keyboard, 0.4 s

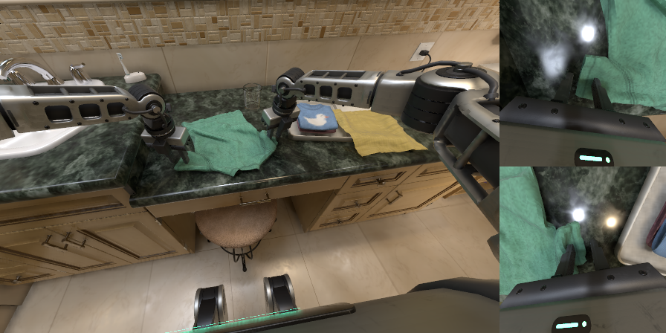R 89 409 492, -9 98 18, 90 0 44, 30. L -227 409 375, 1 100 8, 99 0 -13, 36. Base. Head -8 50. Camera 430, 0 77 64, 100 0 0

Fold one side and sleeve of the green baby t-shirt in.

R> a2 f8 L> f7
